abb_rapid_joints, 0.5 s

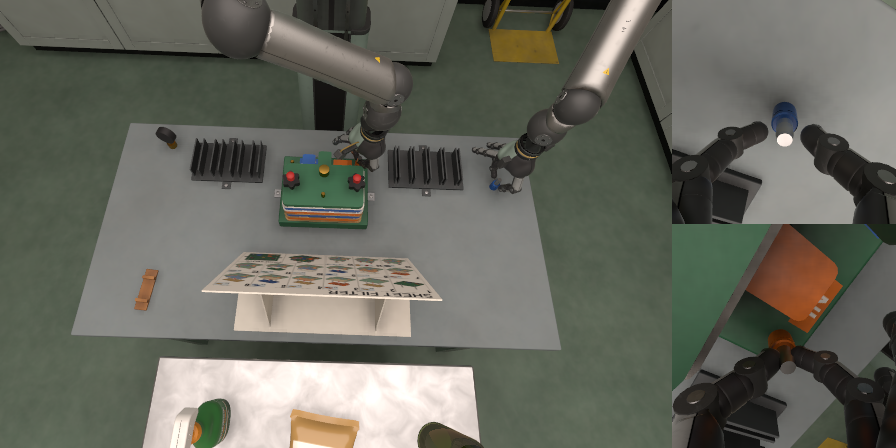R joints 85 -14 -119 86 -67 5 -29, 354 95 73, -12 -10 -99, -77 -62 16, 5, tips 0 -11 143, 23 78 145, 0 12 147, -23 78 145. L joints 83 76 -123 102 -52 -9 -45, 381 472 41, 0 0 -100, 93 37 0, 24, tips 0 22 145, 23 -103 129, 0 -20 146, -23 -102 130. Torso joints 864. Base. Camera 869 25 906, -37 1 -93, -3 100 3
T_ROB_R: MoveAbsJ [85.1,-13.9,-118.9,85.6,-66.5,4.8,-29.0], vmax, fine, tool0;
T_ROB_R: g_MoveTo 4.5;
T_ROB_R: Set_thumb [0.0,-10.5,143.3];
T_ROB_R: Set_index [23.0,77.7,145.3];
T_ROB_R: Set_middle [0.0,11.7,147.2];
T_ROB_R: Set_ring [-23.0,78.1,144.6];
T_ROB_L: MoveAbsJ [83.4,75.7,-122.6,102.0,-51.9,-9.4,-44.7], vmax, fine, tool0;
T_ROB_L: g_MoveTo 23.7;
T_ROB_L: Set_thumb [0.0,21.8,144.5];
T_ROB_L: Set_index [23.0,-102.6,129.0];
T_ROB_L: Set_middle [0.0,-19.6,146.5];
T_ROB_L: Set_ring [-23.0,-102.1,129.6];
Set_torso [864.1];
Set_base [0.0,0.0,0.0];

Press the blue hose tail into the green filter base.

T_ROB_R: MoveAbsJ [85.3,-13.8,-118.8,85.9,-66.7,4.9,-28.9], vmax, fine, tool0;
T_ROB_R: g_MoveTo 6.1;
T_ROB_R: Set_thumb [0.0,-11.0,142.6];
T_ROB_R: Set_index [23.0,77.4,145.4];
T_ROB_R: Set_middle [0.0,12.5,147.2];
T_ROB_R: Set_ring [-23.0,77.7,144.8];
T_ROB_L: MoveAbsJ [83.3,75.6,-122.7,101.9,-51.7,-9.4,-44.7], vmax, fine, tool0;
T_ROB_L: g_MoveTo 12.6;
T_ROB_L: Set_thumb [0.0,16.2,144.5];
T_ROB_L: Set_index [23.0,-102.5,129.1];
T_ROB_L: Set_middle [0.0,-12.6,146.5];
T_ROB_L: Set_ring [-23.0,-103.0,129.0];
Set_base [0.1,0.0,0.0];
